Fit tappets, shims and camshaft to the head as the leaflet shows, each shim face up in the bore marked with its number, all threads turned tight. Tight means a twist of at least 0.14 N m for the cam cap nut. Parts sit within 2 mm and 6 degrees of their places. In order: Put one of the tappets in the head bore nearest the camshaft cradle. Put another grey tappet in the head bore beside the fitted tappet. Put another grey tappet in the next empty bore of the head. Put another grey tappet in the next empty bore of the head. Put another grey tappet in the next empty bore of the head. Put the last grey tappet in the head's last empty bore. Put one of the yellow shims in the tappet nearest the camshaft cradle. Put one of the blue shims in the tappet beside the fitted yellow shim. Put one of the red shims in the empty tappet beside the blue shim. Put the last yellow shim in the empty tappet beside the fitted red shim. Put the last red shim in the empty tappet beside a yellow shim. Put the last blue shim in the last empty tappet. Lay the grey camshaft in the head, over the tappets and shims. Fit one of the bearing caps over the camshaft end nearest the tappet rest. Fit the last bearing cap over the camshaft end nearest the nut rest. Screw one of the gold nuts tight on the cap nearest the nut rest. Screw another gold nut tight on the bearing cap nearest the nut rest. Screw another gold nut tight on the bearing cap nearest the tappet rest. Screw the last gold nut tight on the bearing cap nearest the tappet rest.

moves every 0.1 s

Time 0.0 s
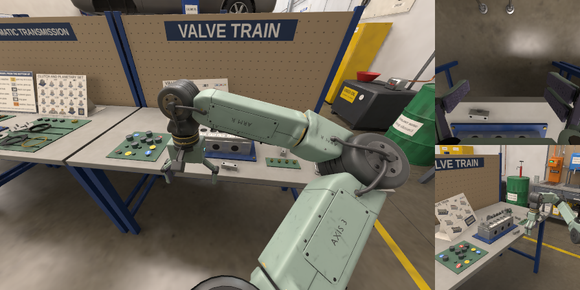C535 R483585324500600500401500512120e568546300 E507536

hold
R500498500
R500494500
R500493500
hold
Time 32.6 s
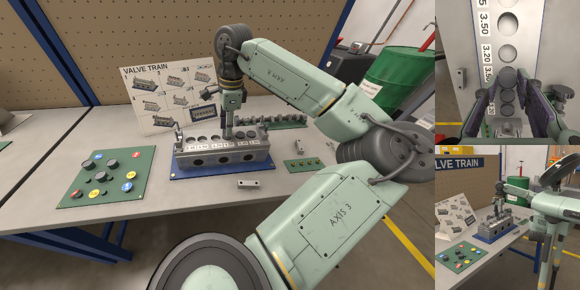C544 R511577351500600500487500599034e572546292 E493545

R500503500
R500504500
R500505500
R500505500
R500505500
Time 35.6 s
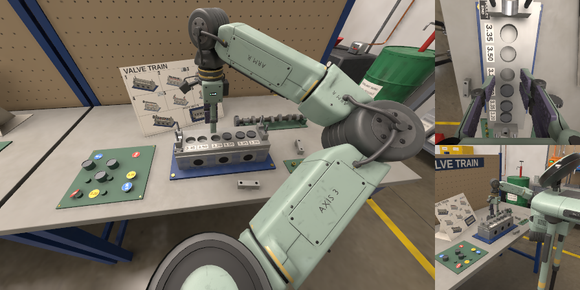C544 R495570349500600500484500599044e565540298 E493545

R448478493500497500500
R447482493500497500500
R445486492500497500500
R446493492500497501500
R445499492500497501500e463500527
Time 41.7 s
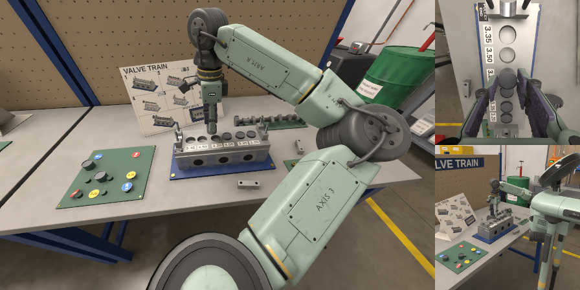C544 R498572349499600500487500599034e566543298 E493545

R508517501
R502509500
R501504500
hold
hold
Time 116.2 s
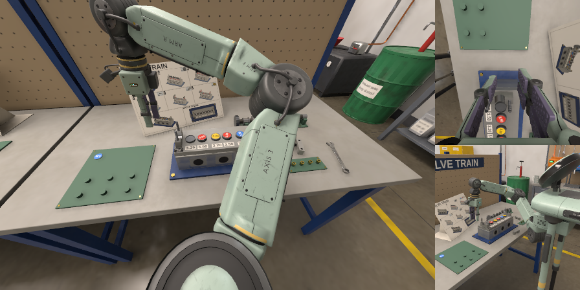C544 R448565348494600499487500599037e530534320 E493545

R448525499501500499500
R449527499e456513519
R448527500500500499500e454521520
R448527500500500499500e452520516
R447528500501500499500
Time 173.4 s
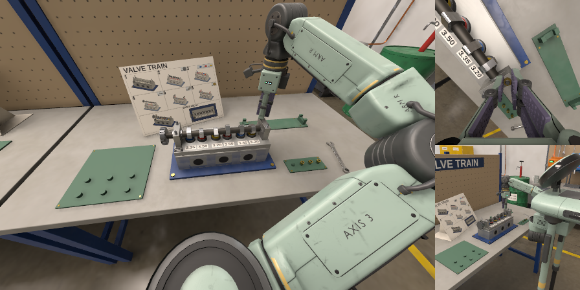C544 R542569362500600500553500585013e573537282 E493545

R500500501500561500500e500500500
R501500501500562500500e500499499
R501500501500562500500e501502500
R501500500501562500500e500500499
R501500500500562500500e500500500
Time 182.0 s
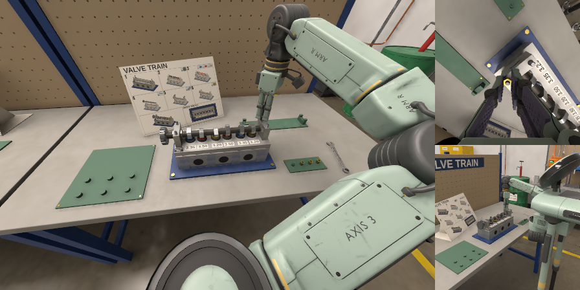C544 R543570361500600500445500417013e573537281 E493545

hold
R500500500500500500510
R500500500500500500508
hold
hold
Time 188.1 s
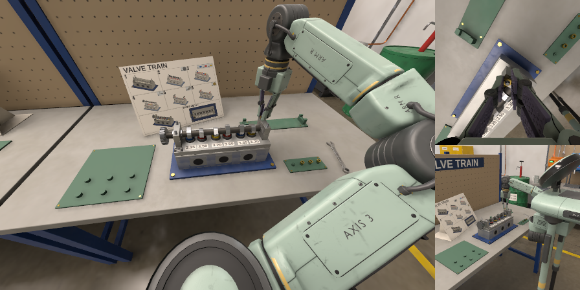C544 R543569362500600500559500419013e574537282 E493545

R500500499500562500500e501501500
R500500499500561500500e500499499
R500500499500563500500e500498498
R500500499500558500500e500499498
R500500500500539500500
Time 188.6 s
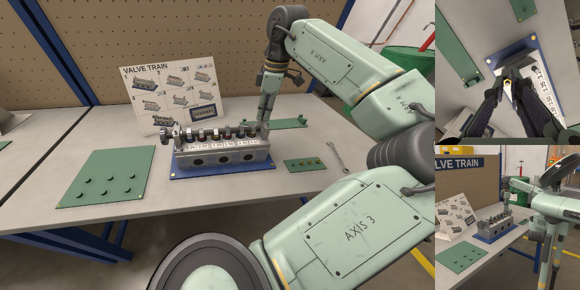C544 R543570361500600500457500410013e574537281 E493545

hold
hold
hold
R500500500500500500510
R500500500500500500508
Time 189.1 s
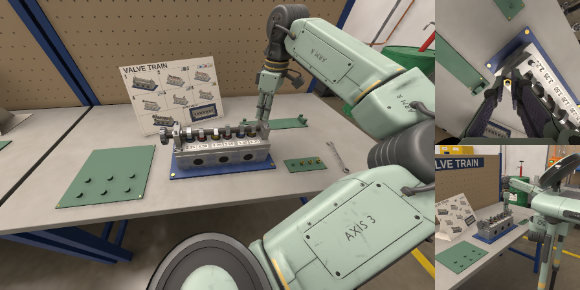C544 R543570361500600500445500417015e573537281 E493545

hold
hold
R501500501500487500500
R501500501500464500500e504514508
R500500501500446500500
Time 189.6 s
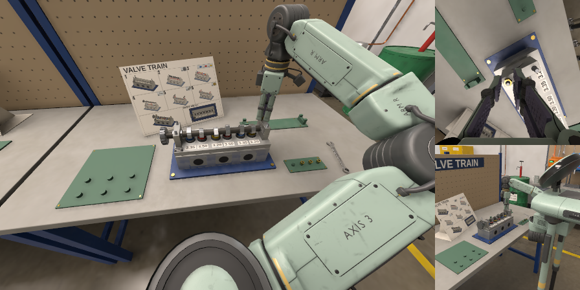C544 R543570362500600500474500403021e574539282 E493545

R499500501500439500500e503513507
R499500501500438500500e500503503
R499500501500439500500e500500501
R499500501500437500500e499498500
R499500501500437500500
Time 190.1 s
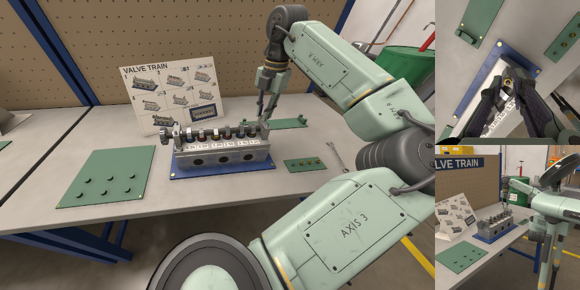C544 R543570362500600500574500433021e575542284 E493545

R499500500500439500500e499499500
R499500500500438500500
R499499500500437500500e499497499
R499500500500439500500e500501501
R499500500500438500500e499496498
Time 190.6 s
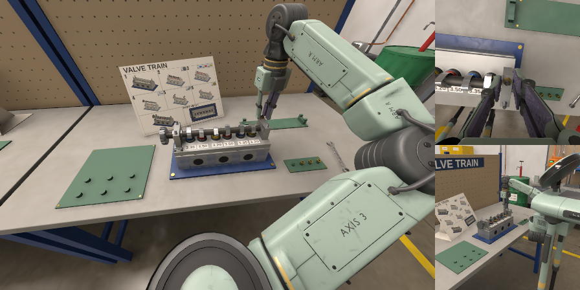C544 R542569362500600500594500534021e575542285 E493545

R499501499500438500500e501501500
R499500499500438500500e500498499
R499500499500437500500e501501499
R500500499500437500500e500499498
R501500499500439500500e500499499
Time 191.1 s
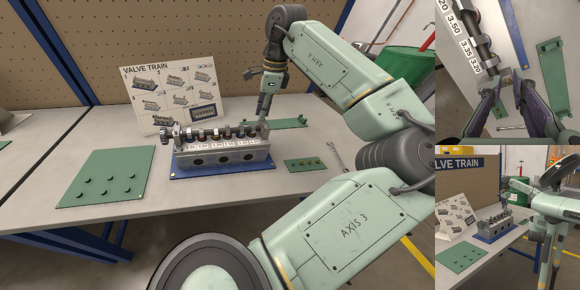C544 R542570362500600500513500599021e575542284 E493545

R501500499500439500500
R501500499500438500500e501501499
R500500499500439500500e500498498
R500499499500438500500e500496496
R501500499500438500500
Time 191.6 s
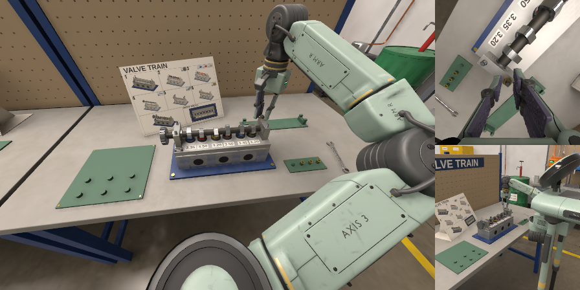C544 R542570361500600500419500558021e575542284 E493545

R502500500500438500500e500499499
R501501500500450500500
R500499500500473500500
R500500500
hold
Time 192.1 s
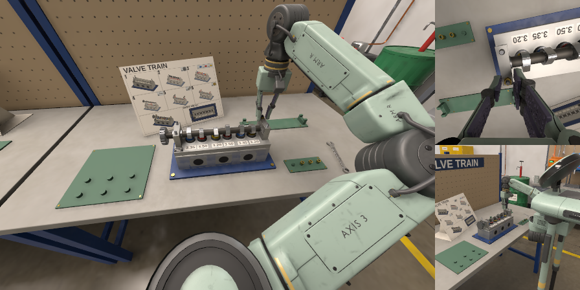C544 R543570361500600500400500506021e575543284 E493545

hold
R500500500501500500479
R500500500501504500500
R499500500500522500500e498490495
R500500500500543500500
R499500500500555500500
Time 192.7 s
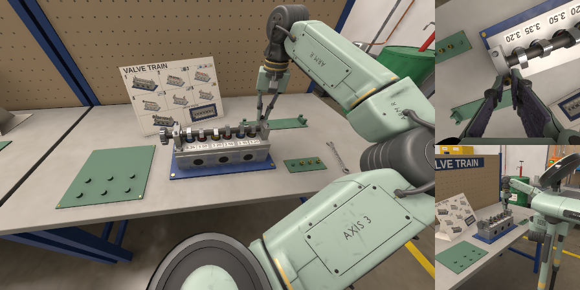C544 R542570361500600501406499534013e575540282 E493545

R499500500500557500500e497491497
R499500500499557500500e497495500
R500500500499556500500e499500501
R500500500500556500500e499500501
R500500500500556500500e500500501
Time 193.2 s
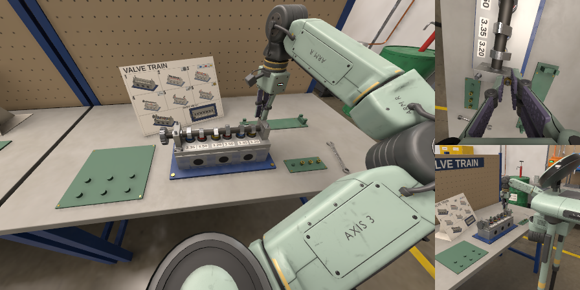C544 R542570361500600500477500597012e574537282 E493545

R500500501500557500500e500500501
R500500501500557500500e499498500
R500500501500557500500e500501501
R500500501500556500500e500500500
R501500501500557500500e500502501
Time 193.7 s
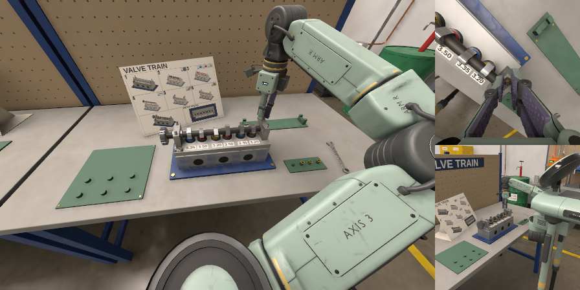C544 R542570362500600500570500572012e574538282 E493545

R501500501500557500500
R501500500500557500500e501502500
R501500500500557500500e501500499
R501500500500557500500e501503501
R501500500500556500500e500499499
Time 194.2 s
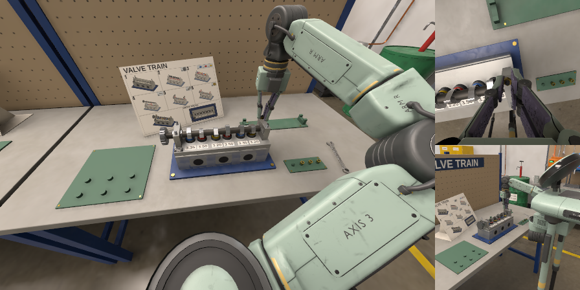C544 R543570362500600500598500481012e573537282 E493545

R501500500500557500500e501502500
R501500500500555500500e501501499
R501500500500546500500
R501500500500533500500e500499499
R501500500500527500500e501504501
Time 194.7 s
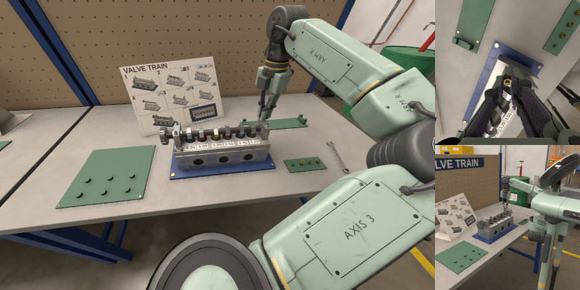C544 R543570362500600500551500414012e574537282 E493545

R501500500500526500500e502505501
R500500500500526500500
R500500500500524500500
R500500500500516500500
hold
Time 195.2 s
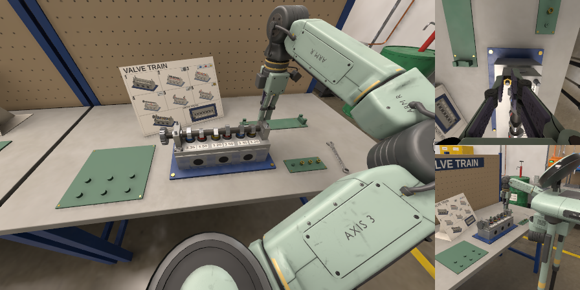C544 R543570362500600500513500401012e573537281 E493545

hold
hold
R500500500500501500510
R500500500500501500508
hold
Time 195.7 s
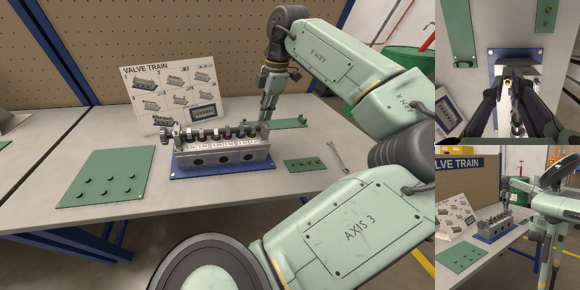C544 R543570362500600500512500401016e573536281 E493545

hold
hold
hold
R500492500e500503503
R502485499500499500500e499502504
R508482496500494500500
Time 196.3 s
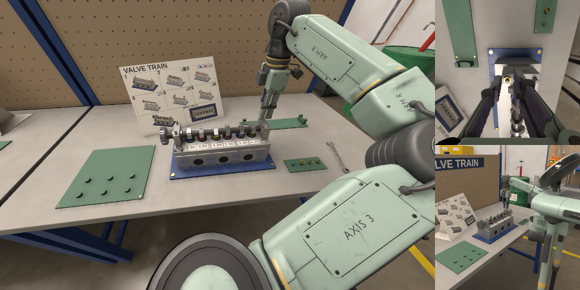C544 R543567362500600500512500401021e573537282 E493545

R516483491500487500500
R528490483500477500500
R536499478500469500500
R537511477500466500500e517515475
R533519480500465499500e514510472
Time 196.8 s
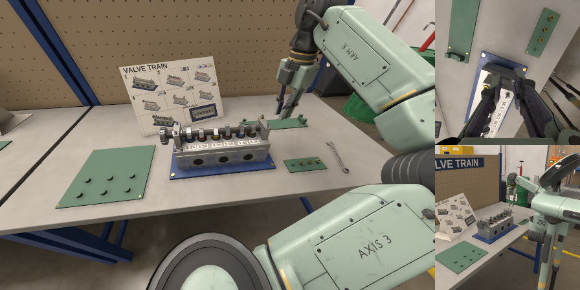C544 R555563355500600501545501411020e578541274 E493545

R530527482500465499500e513510471
R528532484500465500500e511510472
R528536484500465500500e511513473
R527538484500464500500e509512473
R527537484500465500500e508513474
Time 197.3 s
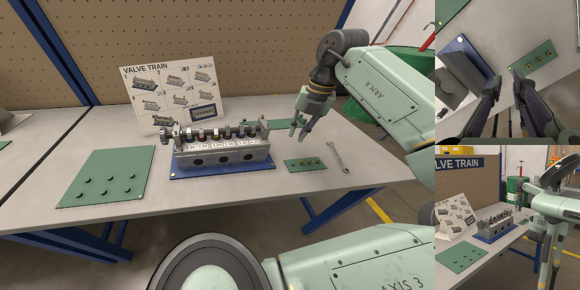C544 R571581345500600501591500459020e584547259 E493545

R527537484500466499500e509519477
R526536484500466499500e507516478
R522533487500470500500e504510481
R515527491500480500500e503509486
R507519496500491500500e502507494
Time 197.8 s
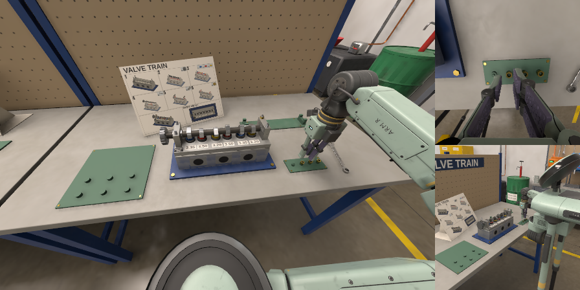C544 R583598338500600501599500510020e587553249 E493545

R502511498e501504498
Re500501499
R500500500
hold
hold
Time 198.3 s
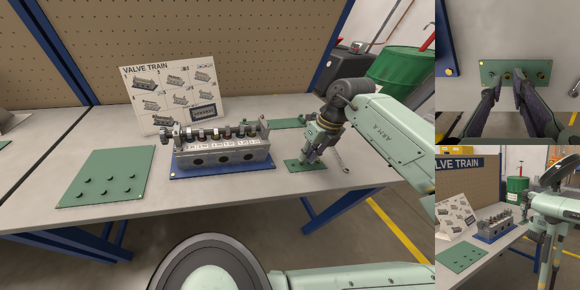C544 R584600338500600500599500512021e588554248 E493545

R500504500
R499509500
R499512500
R500511500
R500507500
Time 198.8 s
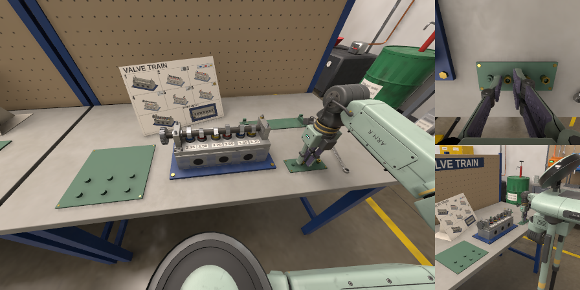C544 R584605338500600500599500512020e588556248 E493545

hold
hold
R500500500500500500489
hold
hold
hold
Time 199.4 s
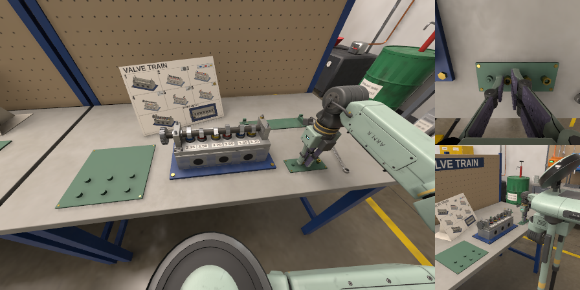C544 R584605338500600500599500512013e588557248 E493545

hold
hold
R500500500500500500497
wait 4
R500492500
R499484500500499500500
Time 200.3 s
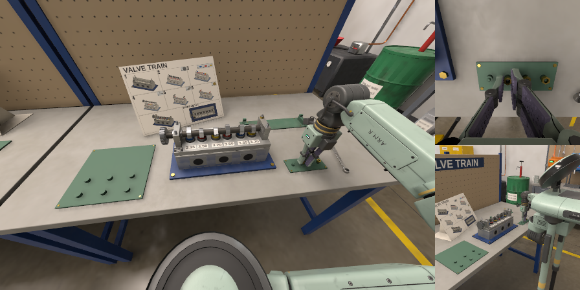C544 R584604338500600500599500512012e588556248 E493545

R497479501500493500500
R494479502500486500500
R491480503500478500500
R489480503500470500500
R487481504500466500500e497489507
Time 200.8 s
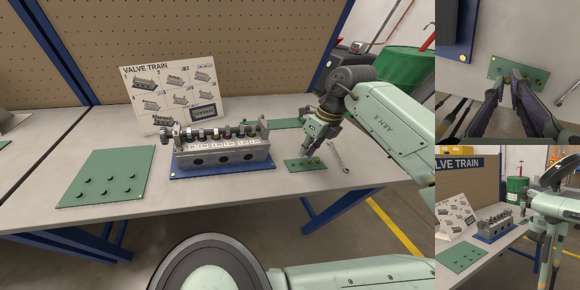C544 R579593339500600501588500547012e587553250 E493545

R487481505500464500500e495483507
R487482505500466499500
R487482504500466500500
R486481504499465500500
R486481504499465500500
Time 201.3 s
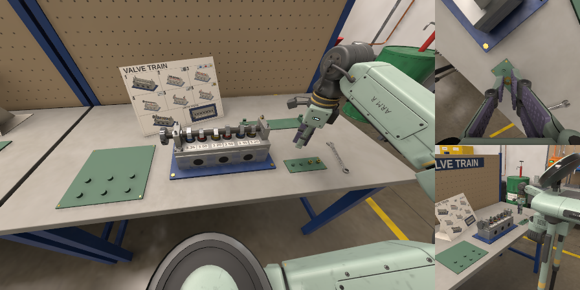C544 R573584341500600500545500589012e586549255 E493545

R486482504500465500500e495490509
R486482504500465500500e493484506
R487481504500466500500e494487508
R486481505500465500500
R487483504500465500500
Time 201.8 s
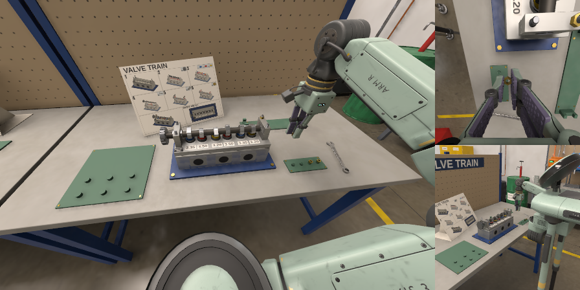C544 R566574343500600500486500599012e583544259 E493545

R487483504500465500500e496493510
R487483504500465500500e493487507
R487485504500466500500e494491509
R488487504500465500500e497499512
R488488504499466500500e498500513
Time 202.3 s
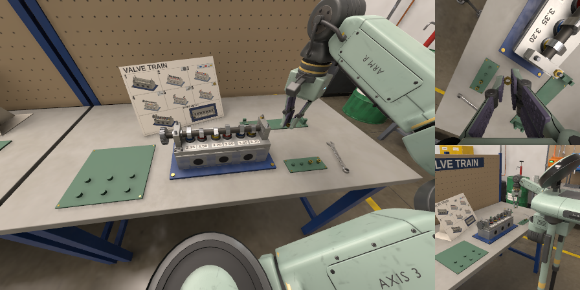C544 R560566345500600500435500576012e581541264 E493545

R484487505500465500500e495495513
R479486507500465500500e494496516
R477489507500466500500e494497517
R477493507500466500500e494497515
R480498506500468500500e496500513
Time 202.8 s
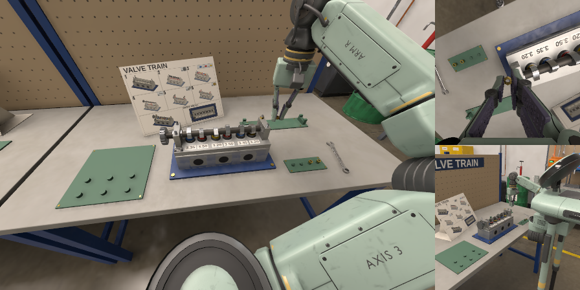C544 R549561348500600500402500519012e578539272 E493545

R483500505500471500500
R488505504500481500500
R493509503500491500500
R497507501
hold
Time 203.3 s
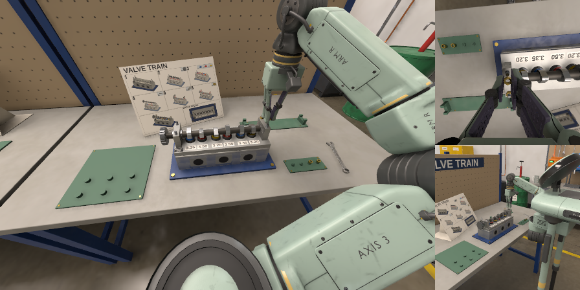C544 R544563350500600500400500495012e578542276 E493545

hold
hold
R501501499
R501502497500503500500
R501504496
R500505498500502500500
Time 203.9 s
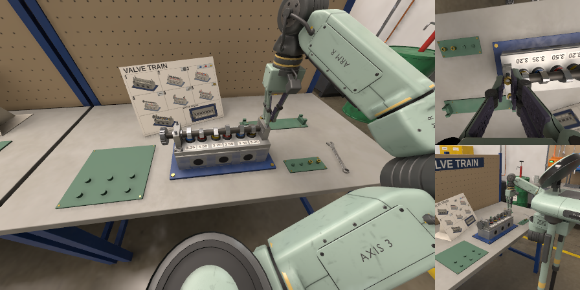C544 R544564349500600500400500498012e579542275 E493545

R500506500
R500506500
R500505500
R500504500
R500504500
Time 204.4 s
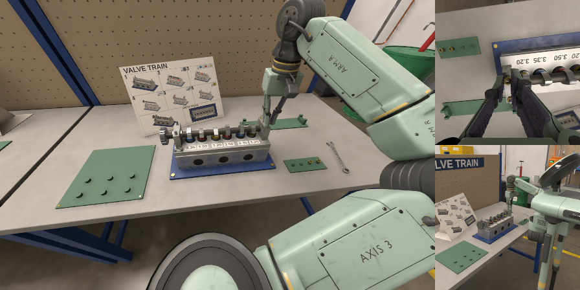C544 R544567349500600500400500499012e579543275 E493545

R500504500
R500503500
R500503500
R500504500
R500504500
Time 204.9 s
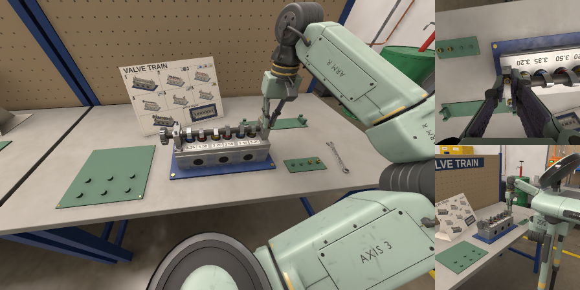C544 R544569349500600500400500499012e580545274 E493545

R500503500
hold
hold
R500502500500524500500
R500501500500548500500
R500501500500561500500e496485490
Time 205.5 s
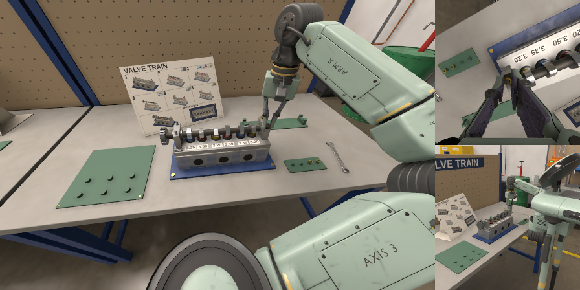C544 R544569349500600500408500540012e579542273 E493545

R500501500500563500500e498492495
R500501500500562500500e500499498
R500501500500561500500e500500499
R500501500500563500500e500499498
R500501500500562500500e501502500
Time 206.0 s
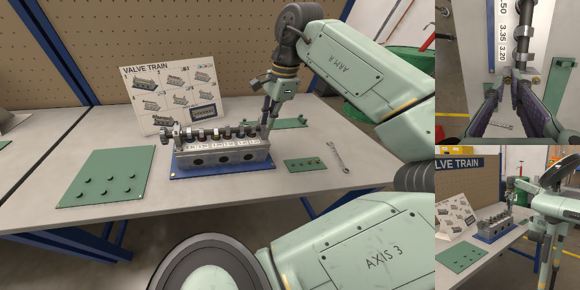C544 R544569349500600500493500600012e579539271 E493545

R500501500500562500500e501503502
R500501500500563500500e501503500
R500501500500562500500e501501498
R500501500500562500500e500500499
R500501500500562500500e500499499
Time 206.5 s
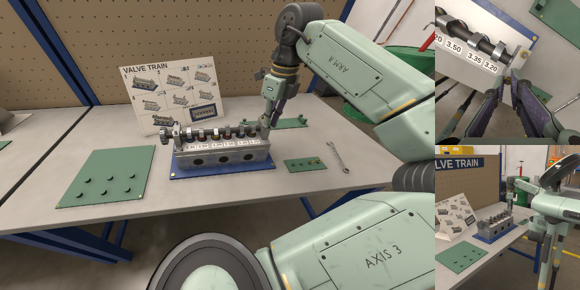C544 R544569349500600500586500552012e579540272 E493545

R500501500500562500500e501501499
R500501500500562500500e501501500
R500501500500561500500e500501500
R500501500500562500500e500500499
R500501500500563500500e500500499
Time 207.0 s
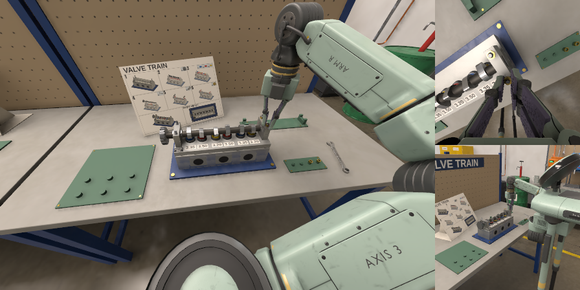C544 R544569349500600500586500448012e579540272 E493545

R500501500500563500500e500500500
R500501500500562500500e500500500
R500501500500561500500e501501499
R500501500500561500500e501500499
R500501500500561500500e500500499
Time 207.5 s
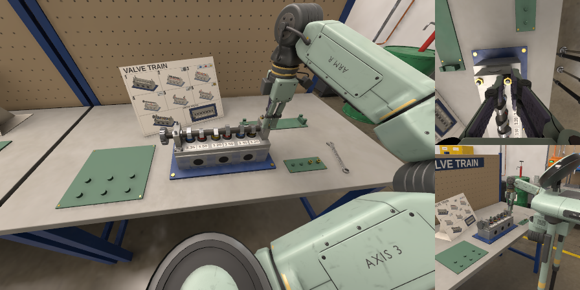C544 R544569349500600500493500400012e579540272 E493545

R500501500500559500500e500500500
R500501500500538500500
hold
hold
R500501500500500501500
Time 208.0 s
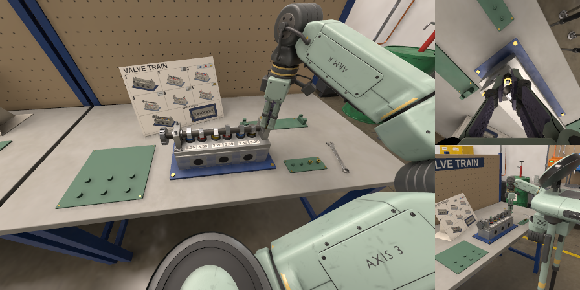C544 R544569349500600500451500413012e579539271 E493545

R500501500500500501510
R500501500500500500500
hold
hold
R500499500500496500500
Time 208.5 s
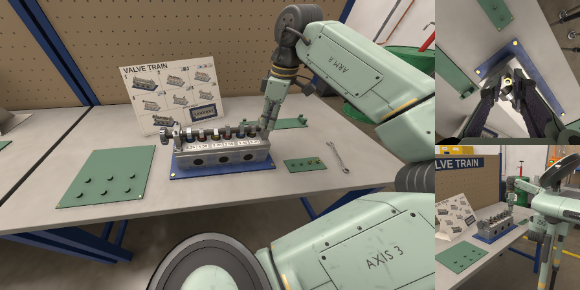C544 R544569349500600500451500413022e579539271 E493545

R501499500500475500500
R502499500500453500500e503508503
R502500500500440500500e502507503
R501500500500439500500e500501501
R499500501500437500500e499499501
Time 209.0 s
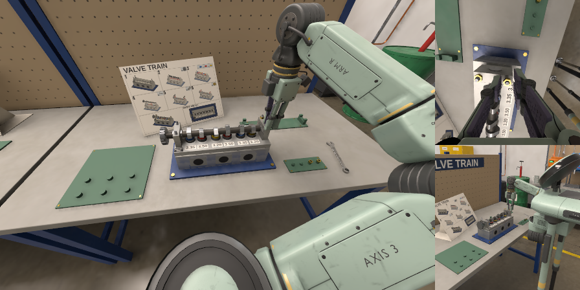C544 R545569349500600500524500403022e579542272 E493545

R499499501500438500500e499499502
R499500501500438500500e499499501
R499500501500439500500e500502502
R499500500500438500500e500499500
R499500500500438500500e500500501
